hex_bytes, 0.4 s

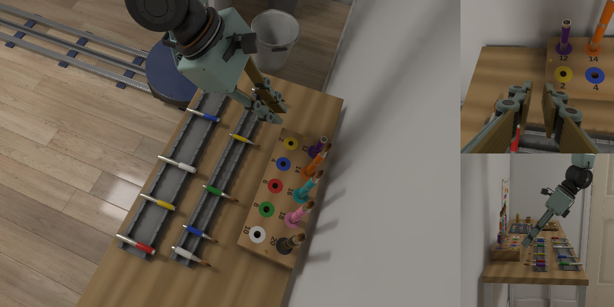R 96 536 334, 60 79 -11, -39 17 -90, 17. Camera 1427, -1 92 39, 100 1 0

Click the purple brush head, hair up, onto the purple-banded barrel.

68C6217438644F783FE6C
